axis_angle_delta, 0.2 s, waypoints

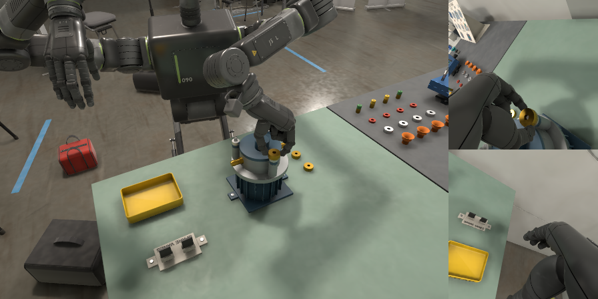R 435 -250 1130, 0 0 -100, 100 0 0, 96, tips 15 -12 123, 21 106 124, 4 106 125, -13 107 122, -28 104 102. L 559 127 979, 0 -1 -100, -25 -97 0, 13, tips 13 -28 124, 15 -66 125, 7 -45 63, -10 -43 56, -22 -42 51. Base. Camera 1037 -51 1417, -76 10 -65, 17 98 -5

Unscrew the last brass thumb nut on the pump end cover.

right position: 0.1 -0.1 -0.1; thumb: 0.0 0.0 0.0
left position: 0.1 0.0 0.0; rotation: 0.00 0.00 1.00 30.5; gripper: 0.0; thumb: 0.4 -1.1 -0.3; index: 0.2 1.0 -0.3; middle: 0.0 0.1 0.0; ring: 0.0 -0.1 0.0; little: 0.1 0.1 0.0
base: 0.0 0.0 0.0
